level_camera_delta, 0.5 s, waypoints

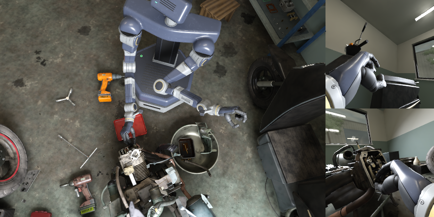R -40 1355 298, 39 43 -81, -59 -56 -58, 15, tips 15 32 124, 24 62 125, 6 62 125, -10 40 66, -21 39 60. L 511 964 315, 57 -4 -82, -40 86 -32, 12, tips 18 -28 106, 17 -66 108, 6 -43 74, -10 -40 66, -22 -39 60. Base. Camera 1641, 10 92 37, 99 -11 0

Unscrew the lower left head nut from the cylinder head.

R501501498501501499489t500505500i500498500m500492500r500500500l500500500 L500500500500500500501t500500500i500500500m500499499r500500500l500500500 B500500500
